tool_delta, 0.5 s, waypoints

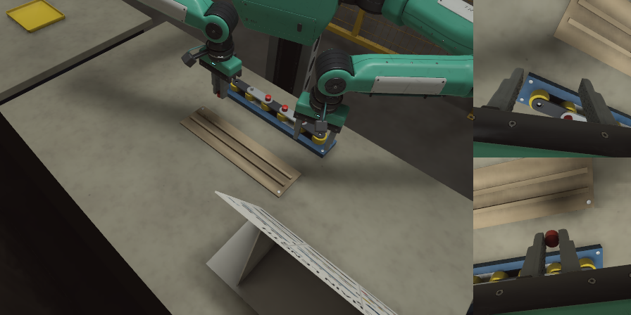R -32 628 705, -2 100 -1, -73 -1 68, 17. L 202 630 536, 0 100 1, -90 -1 43, 70. Base. Camera 742, 2 80 60, 100 -2 0

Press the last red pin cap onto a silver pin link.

R386488513500499500491 L500499500500500500500 B500500500
